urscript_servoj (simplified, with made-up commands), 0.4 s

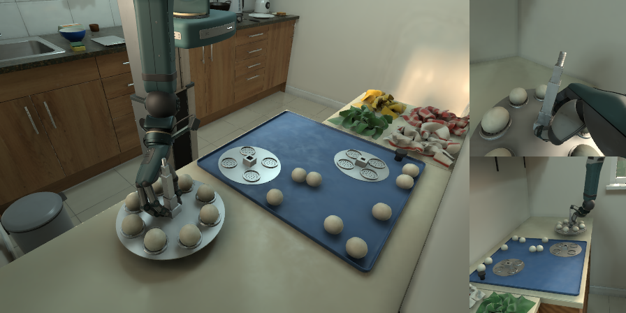R joints 60 65 106 -36 42, 375 -484 54, 49 -3 -87, -5 -100 1, 24, tips 15 26 124, 22 65 125, 4 66 125. Torso joints 827. Base. Camera 701 -770 494, -40 70 -59, 85 52 3
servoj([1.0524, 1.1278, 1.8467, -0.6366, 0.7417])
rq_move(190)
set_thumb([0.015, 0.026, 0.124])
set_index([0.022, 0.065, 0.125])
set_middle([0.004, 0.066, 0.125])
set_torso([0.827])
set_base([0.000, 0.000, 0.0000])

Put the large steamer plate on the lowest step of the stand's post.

servoj([1.0537, 1.1452, 1.8341, -0.6421, 0.7416])
rq_move(225)
set_thumb([0.015, 0.025, 0.124])
set_index([0.021, 0.066, 0.125])
set_middle([0.004, 0.067, 0.125])
set_base([0.000, 0.000, -0.0001])
